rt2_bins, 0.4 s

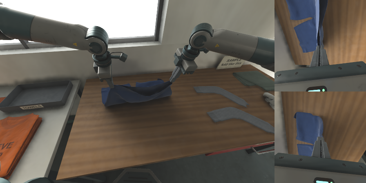R 608 -188 1055, 20 13 -97, -96 -19 -22, 2. L 545 159 1056, 21 4 -98, -96 -18 -21, 2. Base. Head 2 46. Camera 137 2 1439, 69 2 -72, 4 -100 0

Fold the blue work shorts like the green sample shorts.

0 96 123 97 125 137 129 255 96 122 98 126 138 128 255 128 128 128 128 128
